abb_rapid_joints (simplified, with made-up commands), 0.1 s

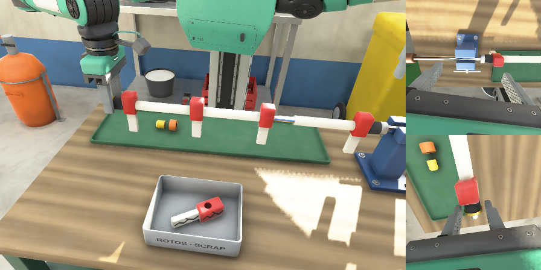R joints 91 36 -86 100 -89 94 -35, 589 -146 132, 1 0 -100, 99 16 1, 42. L joints 140 71 -126 102 107 -99 27, 507 474 264, 0 0 -100, 0 -100 0, 110. Torso joints 546. Camera 1035 193 454, -76 -21 -62, -29 96 3
T_ROB_R: MoveAbsJ [91.3,36.3,-86.4,100.5,-88.9,93.7,-35.3], v10, fine, tool0;
T_ROB_R: g_MoveTo 41.5;
T_ROB_L: MoveAbsJ [140.3,71.3,-125.8,102.3,106.9,-99.2,27.5], v10, fine, tool0;
T_ROB_L: g_MoveTo 110.0;
Set_torso [546.4];

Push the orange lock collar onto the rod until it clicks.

T_ROB_R: MoveAbsJ [92.2,36.2,-85.9,100.4,-88.0,94.6,-35.2], v40, fine, tool0;
